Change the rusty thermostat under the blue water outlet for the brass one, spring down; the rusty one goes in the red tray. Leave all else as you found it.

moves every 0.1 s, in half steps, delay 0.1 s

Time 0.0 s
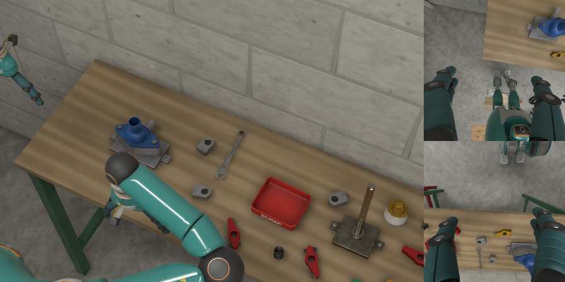C557 R444876442500600500408500538126t500425646i512574647m488574647e494831389 L367844515500600500592500462126t500575645i512426647m488426647e298798487

hold
B500499501
B501496503
B502491505
B503486508
B504482510
B505478513
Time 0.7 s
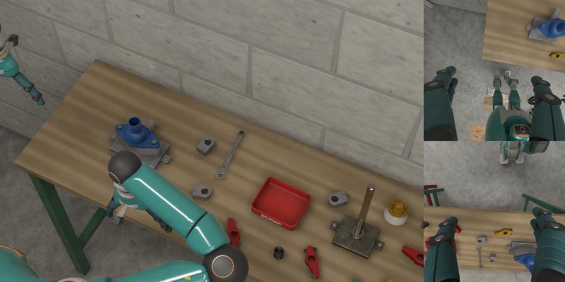C557 R447876443500600500407500536126t500425646i512574647m488574647e499831391 L368844515500600500593500464126t500575645i512426647m488426647e301798484

B505474515
B506471517
B507469518
B508467519
B508465521
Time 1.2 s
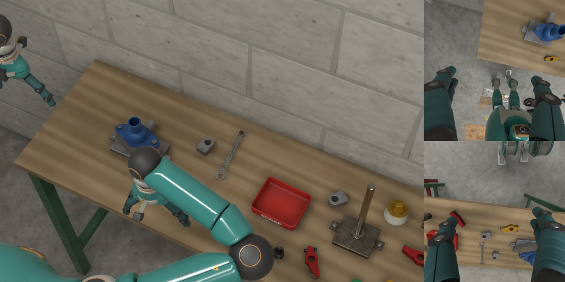C557 R458876446500600500405500530126t500425646i512574647m488574647e515831398 L375844513500600500595500470126t500575645i512426647m488426647e311798478

B508464522
B508463522
B509463522
B509463522
B508464521
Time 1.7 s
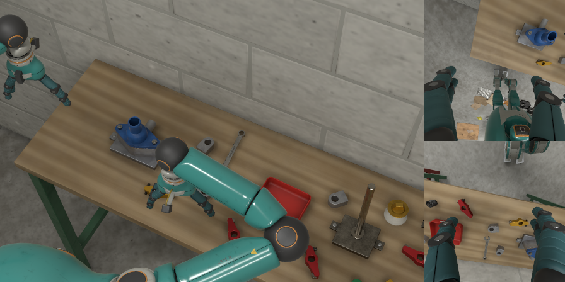C557 R473876452500600500403500522126t500425646i512574647m488574647e533831409 L385844511500600501597500478126t500575645i512426647m488426647e323798471

B507466520
B507468519
B507471517
B506474515
B505477514
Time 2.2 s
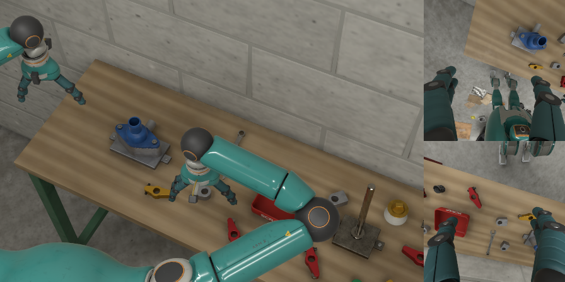C557 R485876458500600500401500515126t500425646i512574647m488574647e548831419 L393844511500600501599500485126t500575645i512426647m488426647e334798467

B504480512
B503484509
B503489506
B502493504
hold
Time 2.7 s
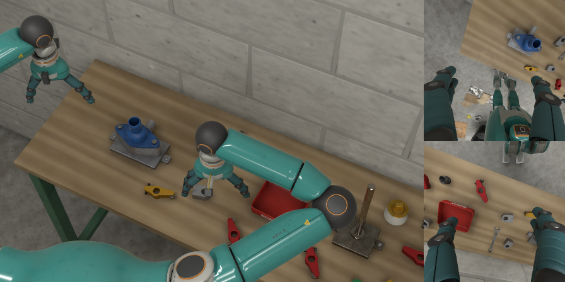C557 R491876461500600500401500512126t500425646i512574647m488574647e554831424 L397844511500600501599500488126t500575645i512426647m488426647e339798465

hold
Rt500501500i500499500m500499500 Lt500499500i500501500m500501500
R495500504500496500500t500505500i500495500m500495500 L502504504500496500500t500495500i500505500m500505500
R492500512500492500500 L507508506500492500500i500505500m500505500
R487498521500486500500t500504500i500496500m500496500 L511512511500486500500t500495500i500505500m500505500
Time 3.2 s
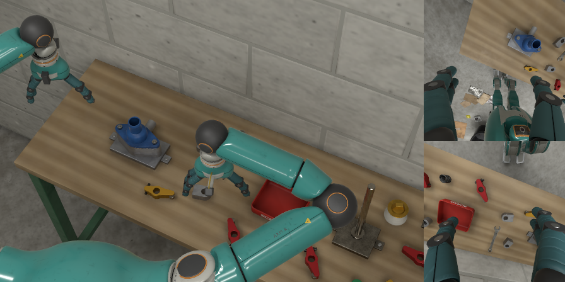C557 R491876462500600500400500510125t500428646i512570647m488570647e553831425 L397844511500600500600500491125t500572646i512430647m488430647e340799465

R479496526500480500500t500504500i500496500m500496500 L515516515500482500500t500496500i500504500m500504500
R473496533500474500500i500496500m500496500 L519520518500476500500t500496500i500504500m500504500
R470496541500470500500t500503500i500496500m500496500 L520524522500472500500i500504500m500504500
R468496542500470500500t500503500i500496500m500496500 L521524524500472500500t500497500i500504500m500504500
R468494542502470499500i500496500m500496500 L523524523500472500500t500497500i500504500m500504500
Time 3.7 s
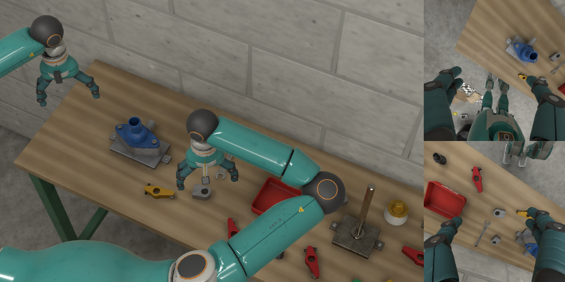C557 R484875471500600499401500487113t500434646i512564647m488564647e546835437 L402849516500600500599500512112t500566646i512437647m488437647e346801468

R469494539502470499500t500503499i500497499m500497499e468494537 L522526521500472500500t500497500i500504500m500504500
R469496539500468500500t500503499i500497499m500497499e468484533 L522528521500472500500t500497500i500504500m500504500
R468496542501468502500t500503500i500496500m500496500e467492534 L522532521500472500500t500497500i500504500m500504500
R468498542503470501500t500504500i500495500m500495500e467502534 L522534521502472499500t500497500i500504500m500504500
R468500542502470499500t500504500i500495500m500495500e468502531 L522536521502472499500t500497500i500504500m500504500
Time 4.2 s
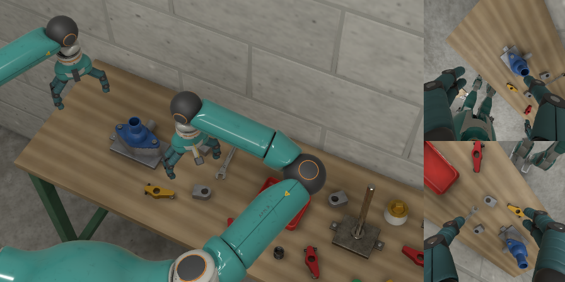C557 R475874482500600499409500459102t500439645i512558647m488558647e537834447 L408857522500600500593500538101t500561646i512443647m488443647e353804472

R467504540500470500500t500504500i500495500m500495500e463496531 L522538521500472500500t500497500i500504500m500504500
R469506539500470500500t500503500i500495500m500495500e469490524 L520540522500472500500t500497500i500504500m500504500
R470508541502470499500t500503500i500495500m500495500e465494526 L519540520500474500500t500497500i500504500m500504500
R468508542502470499500t500504500i500495500m500495500e463502526 L520538517501476502500t500496500i500504500m500504500
R467508540501468502500t500504500i500495500m500495500 L520536516502478499500t500496500i500504500m500504500
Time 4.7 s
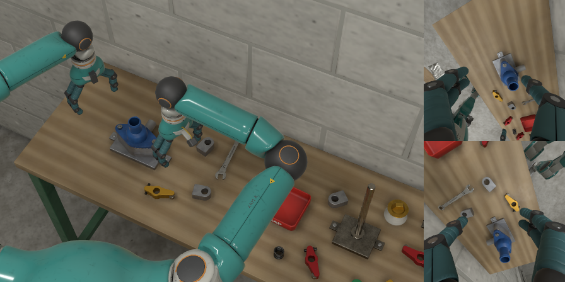C557 R467875493501600500425500434089t500444645i512550646m488550646e527833455 L414868527500600500580500560091t500556646i512448647m488448647e361809475

R469508539501468502500t500504500i500495500m500495500 L516532513502482499500t500496500i500505500m500505500
R470508541502470499500t500504500i500495500m500495500 L514530507500486500500t500496500i500505500m500505500
R469508539502472499500t500504500i500495500m500495500 L512526502500490500500i500505500m500505500
R470510537500472500500t500504500i500495500m500495500 L509524496499494498500t500497500i500505500m500505500
R472512531500476500500t500504500i500495500m500495500 L508522494t500496500i500505500m500505500
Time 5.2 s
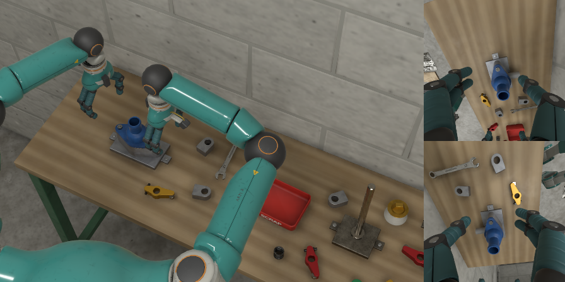C557 R458878504500600500446500416076t500450645i512543646m488543646e516835462 L418876529500600500571500571079t500551646i512455647m488455647e365813477

R478516525503482501500t500504500i500495500m500495500 L508522494499498498500t500496500i500505500m500505500
R483518516503486501500t500504500i500495500m500495500 L508522494500496500500t500496500i500505500m500505500
R485520511501490502500t500504500i500495500m500495500 L509524496500496500500t500496500i500505500m500505500
R486522508501492502500t500505500i500495500m500495500 L509524496499498498500t500496500i500505500m500505500
R488522507501494502500t500505500i500495500m500495500 L508522494499496498500t500496500i500505500m500505500
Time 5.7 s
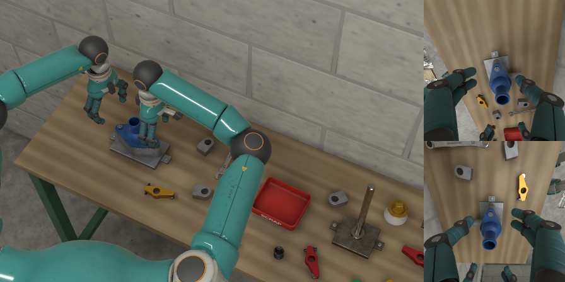C557 R453882510499600500460500408063t500456645i512536646m488536646e511838464 L421882528501600499568500573066t500545646i512462647m488462647e365816478

R488522507501494502500t500505500i500495500m500495500 L510520493t500495500i500505500m500505500
R488522507503494501500t500505500i500495500m500495500 L508522494499498498500t500495500i500505500m500505500
R488524507503494501500t500505500i500495500m500495500 L509524496499496498500t500495500i500505500m500505500
R487522505501494502500t500505500i500495500m500495500 L509522496t500495500i500505500m500505500
R489520505501494502500t500505500i500495500m500495500 L508520494500498500500t500495500i500505500m500505500
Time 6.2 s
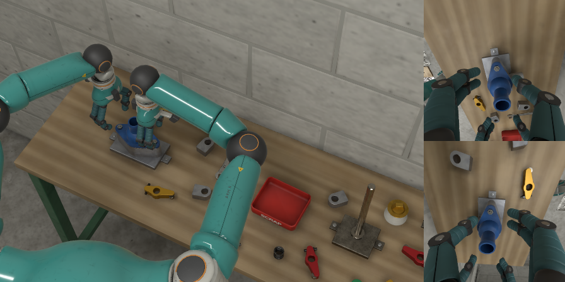C557 R449889512498600501465501406048t500464645i512529647m488529647e508841465 L423889527503600499566499575052t500538646i512469647m488469647e366818479

R492516506t500505500i500495500m500495500 L507516495500498500500t500495500i500506500m500506500
R495512504500496500500t500505500i500495500m500495500 L504512498t500495500i500506500m500506500
R496508502t500505500i500495500m500495500 L502508499499498498500t500494500i500506500m500506500
Rt500505500i500495500m500495500 Lt500494500i500506500m500506500
Rt500505500i500495500m500495500 Lt500494500i500506500m500506500
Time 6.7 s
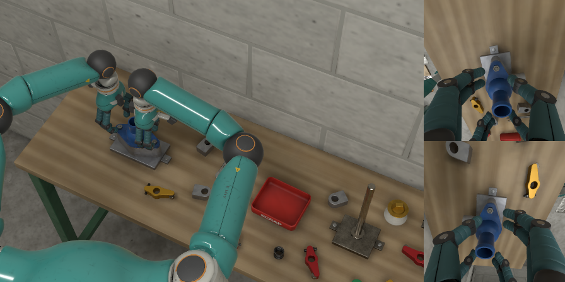C557 R448892513497600501468500405033t500471645i512521647m488521647e507843466 L425892526503600499565499576035t500530646i512478647m488478647e366820479

Rt500505500i500495500m500495500 L500500500t500494500i500506500m500506500
Rt500505500i500495500m500495500 Lt500494500i500506500m500506500
Rt500505500i500495500m500495500 Lt500494500i500506500m500506500
Rt500505500i500495500m500495500 Lt500494500i500506500m500506500
Rt500505500i500495500m500495500 Lt500494500i500505500m500505500
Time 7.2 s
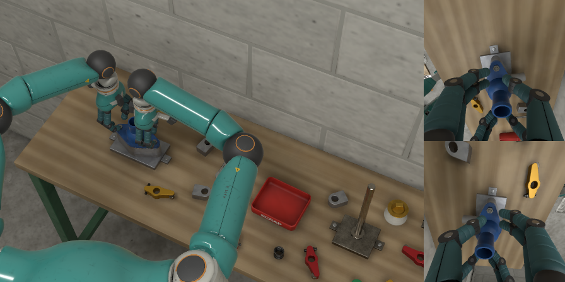C557 R448892513497600501468501405018t500479645i512514647m488514647e507843466 L425892526503600499565499576017t500521646i512486647m488486647e366820479

Rt500505500i500496500m500496500 Lt500494500
Rt500505500 Lt500494500
Rt500505500 Lt500498499
Rt500505500 Lt500496498i500504498m500504498
R502506506501514502500t500504499i500496499m500496499 L502504504500514500500t500497500i500500499m500500499e510502502
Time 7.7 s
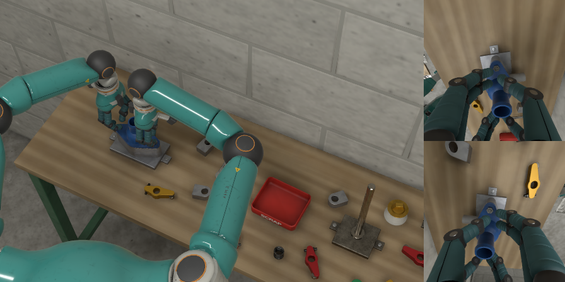C557 R448892513497600501468501405006t500486645i512510647m488510647e507843466 L425892526503600499565499576006t500513645i512490647m488490647e366820479

R513520521499556503500t500501500i500499500m500499500e502504499 L508520514502556499500i500499500m500499500
R522532526496596502500t500501500i500501500m500501500e502510499 L511534521504596498500
R517532514497610503500e503514501 L509534511504612498500i500499501m500499501
R507526501496584502500 L504526498502586499500
R500514500500504500500 L500516500500502500500
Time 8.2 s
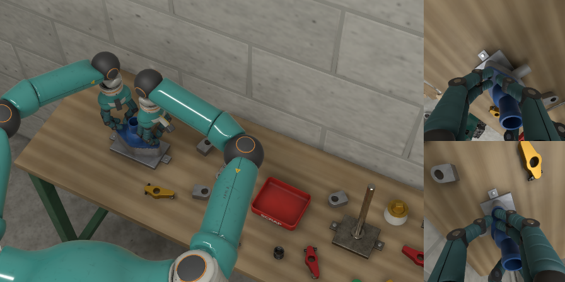C557 R451898516497600502416498446003t500489645i512508646m488509646e508845465 L426898528503600498598497518003t500510646i512490647m488491646e369826481

R496516506504426498500 L498518505498426501500
R495514509505390496500i500503502 L499518507496392502500
R494514507505382496500i500504503 L497516508496382502500m500496503
R493514505503380497500i500505504e494498502 L496516506497378503500m500495504e507488497
R493512503503380497500e496496502 L493516505497380503500e507484497
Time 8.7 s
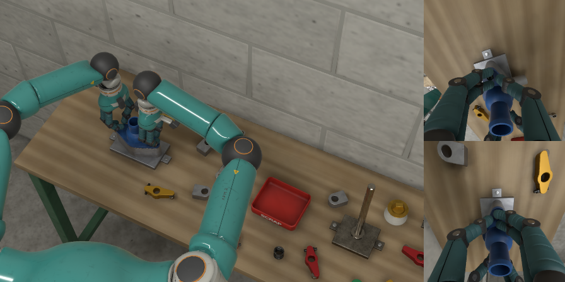C557 R449898516497600502474501403002t500489645i512507644m488510646e506845466 L425898529503600499560499580002t500510646i512490647m488493644e370824480

R493508503504384498500i500506505e496500502 L493512503496384502500
R494504502504414498500i500506505e498500501 L494504501496414502500m500493504
R502496504500496500500i500506505 L501494502498496501500
R506492504496572502500i500505503 L506490499502572499500m500493504
R510494502497606503500 L508490499504608498500m500493503
